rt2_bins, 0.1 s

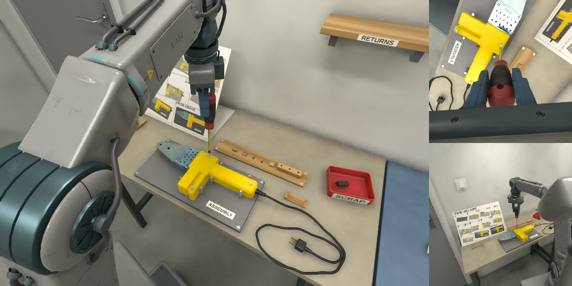R 484 115 229, 0 0 -100, 70 71 0, 31. Camera 192 -193 567, 49 46 -74, 67 -74 -3

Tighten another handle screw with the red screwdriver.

0 128 127 128 128 128 174 205
